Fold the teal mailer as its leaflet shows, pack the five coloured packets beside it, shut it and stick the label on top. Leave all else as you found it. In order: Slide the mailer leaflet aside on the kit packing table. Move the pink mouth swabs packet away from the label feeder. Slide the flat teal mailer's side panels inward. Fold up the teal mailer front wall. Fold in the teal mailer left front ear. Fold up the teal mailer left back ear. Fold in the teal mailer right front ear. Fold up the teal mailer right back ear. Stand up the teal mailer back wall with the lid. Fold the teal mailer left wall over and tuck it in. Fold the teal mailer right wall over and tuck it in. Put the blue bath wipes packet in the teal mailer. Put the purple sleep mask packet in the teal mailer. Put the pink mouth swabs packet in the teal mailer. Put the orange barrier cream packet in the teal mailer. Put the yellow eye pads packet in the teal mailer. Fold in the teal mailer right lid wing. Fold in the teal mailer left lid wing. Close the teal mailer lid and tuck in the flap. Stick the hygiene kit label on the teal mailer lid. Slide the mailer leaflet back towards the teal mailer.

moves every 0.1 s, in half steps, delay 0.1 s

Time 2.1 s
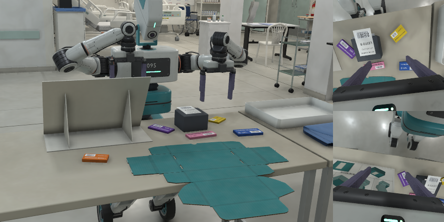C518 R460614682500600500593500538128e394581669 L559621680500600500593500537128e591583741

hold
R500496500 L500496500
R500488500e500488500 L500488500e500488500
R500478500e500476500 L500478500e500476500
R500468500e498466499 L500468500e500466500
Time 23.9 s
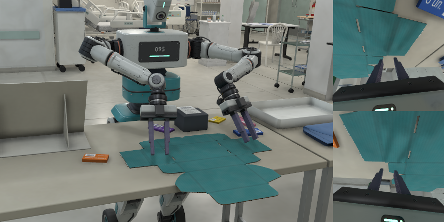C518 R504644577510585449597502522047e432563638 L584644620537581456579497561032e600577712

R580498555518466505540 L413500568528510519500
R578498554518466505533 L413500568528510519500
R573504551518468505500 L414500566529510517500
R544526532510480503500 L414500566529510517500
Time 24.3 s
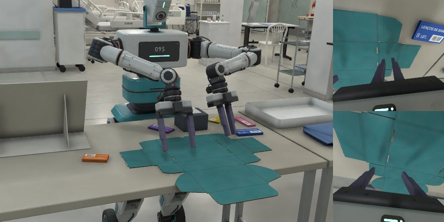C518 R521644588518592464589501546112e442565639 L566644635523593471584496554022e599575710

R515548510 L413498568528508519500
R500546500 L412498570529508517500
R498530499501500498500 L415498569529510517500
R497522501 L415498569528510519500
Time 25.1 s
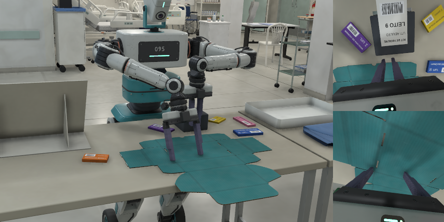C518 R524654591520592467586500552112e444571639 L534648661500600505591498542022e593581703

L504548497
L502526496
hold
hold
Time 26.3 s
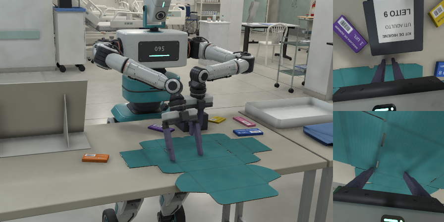C518 R524653591521591465586500551112e443571639 L535655658498600507591499541022e592584703

L506496483490498511500
L506494485486498518500
L504492484483498520500
L505492482481502519500
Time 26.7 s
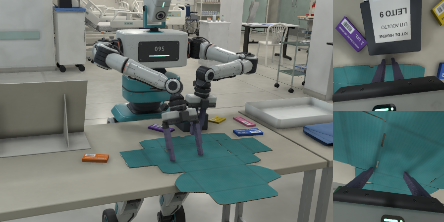C518 R524653591521591465586500551112e443571639 L536654657486599499590513541022e598585710

L504490484478516511500
L503486486476526499500
L504478484471518490500e516478517
L505468478468504488500
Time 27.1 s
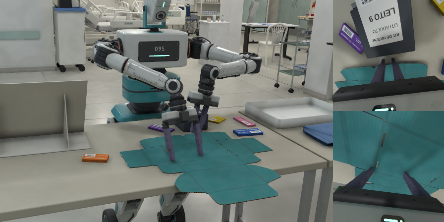C518 R524653591521591465586500551112e443571639 L536651657484598486595520526023e603584716

L508458468472494488500
L512454459482490491500
L516456447499490497500
L519466436512492504477
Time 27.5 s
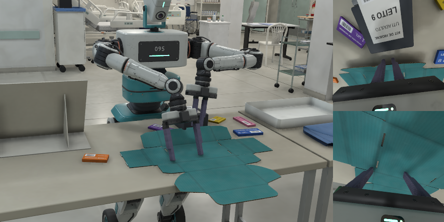C518 R524653591521591465586500551112e443571639 L537642652491596475594517530022e603579715

L525478430521494506500
L530490428521494506500
L530498428504494502500
L528500429484494496500
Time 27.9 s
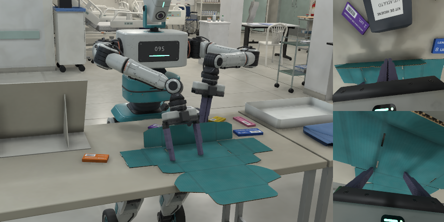C518 R524653591521591465586500551112e443571639 L543638639488598486592516535000e597577707

L528512433475496492500
L526524437475496492500
L520532447479496494500
L515534458483496494500
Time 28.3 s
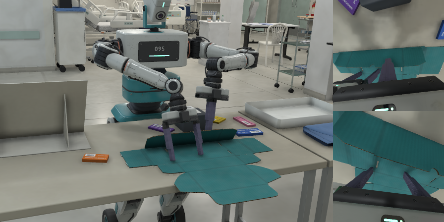C518 R524653591521591465586500551112e443571639 L547642627494595469592517535000e597580707

L510530471488498494500
L508526480491498495500
L507522481
R494558512
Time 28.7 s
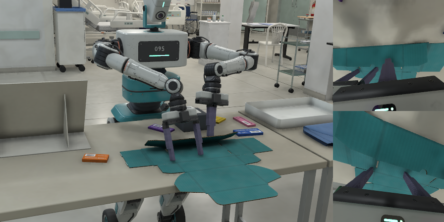C518 R524653591521591465586500550112e443571639 L548645624498592462592517535000e597581708

hold
hold
hold
hold
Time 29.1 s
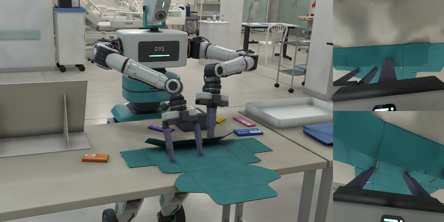C518 R524653591521591465586500550112e443571639 L548645624498593462592517535000e597581707

hold
hold
hold
hold
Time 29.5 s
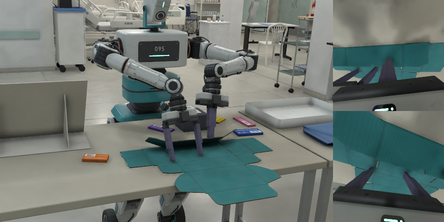C518 R524653591521591465586500550112e443571639 L548645624498593462592517535000e597582707

hold
hold
L503506495502500501500
L500486513512504506500
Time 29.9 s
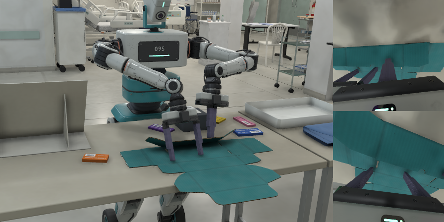C518 R524653591521591465586500550112e443571639 L548645624497593463592517536000e597581707

L499464538524506510500
L500468561530508511500
L504482579531508509500
L518510597535506507500
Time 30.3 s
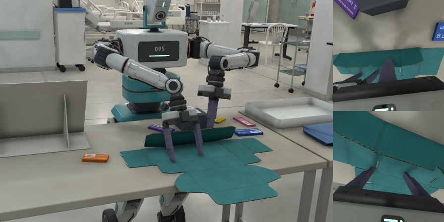C518 R524653591521591465586500550112e443571639 L548638636489598481592517534000e599578710

L530532608538504501500
L542556598527502487500
L552566569513502475500
L564548519506500480500
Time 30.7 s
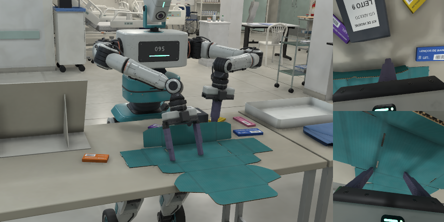C518 R524653591521591465586500550112e443571639 L557648656498600497594503534000e604580717

L570520473
L563504447
L546498436501500503500
L520490418497500510500
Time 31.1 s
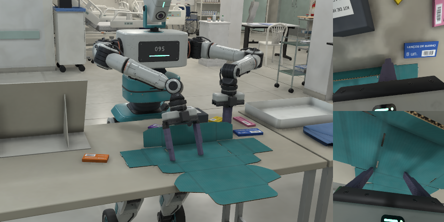C518 R524653591521591465586500550112e443571639 L570650648500600499594501535000e603580715

L494484407494500517500
L463486411492500520500
L432490418490500520500
L424504447494500512500
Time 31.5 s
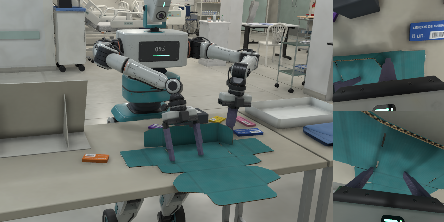C518 R524653591521591465587500550112e443571639 L563646631486599495593515535000e595581705

L431506473495500504500
L434512497e488498489
L439516514
L457516518
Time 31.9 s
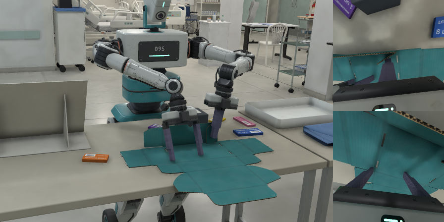C518 R524653591521591465587500550112e443571639 L549647629485599493592517534000e591581702

L475514519
L489510508
L497506501
hold
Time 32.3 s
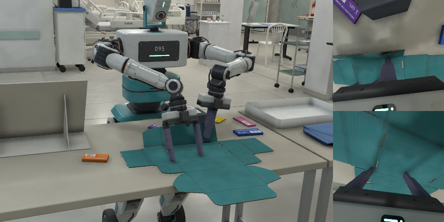C518 R524653591521591465587500550112e443571639 L545648632485599492592517534000e592582703

hold
hold
hold
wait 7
R491558513 L523500478500502500500
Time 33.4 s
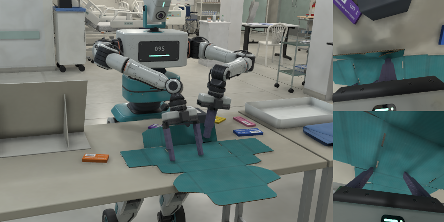C518 R524653591521591465587500550112e443571639 L545648632485599492592517534000e592582703

R490558511 L546494463500504500500
L564492468
L572494483
L576500505503500495500
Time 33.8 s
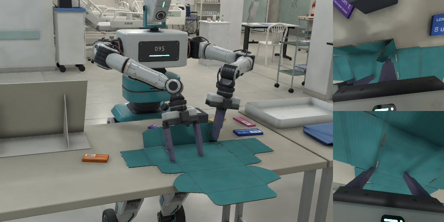C518 R524653591520591465587500550112e443571639 L557646627484598493593517533000e592581703

L571504514503500490500
L569510488494498486500
L566512451485498481500
L563514434481500479500
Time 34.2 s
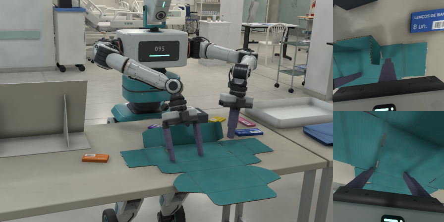C518 R524653591520591465587500550112e443571639 L573647625494599488594509533000e595580706

L562512431480500478500
L565512430479498480500
L563512429479498480500
L562514431479500480500
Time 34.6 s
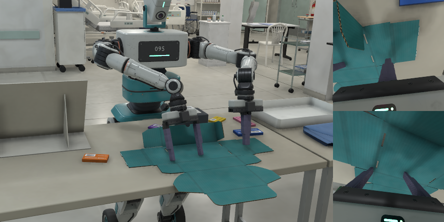C518 R524653591520591465587500550112e443571639 L586648611509596473595500533000e592580703

L558516435479500480500
L537528458487500486500
L512538481
L494530490
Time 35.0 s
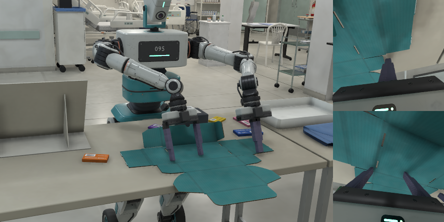C518 R524653591520591465587500550112e443571639 L594653603518592464594494533000e590583701

L485514490
L485506490
L490506493
L490506493499500502500
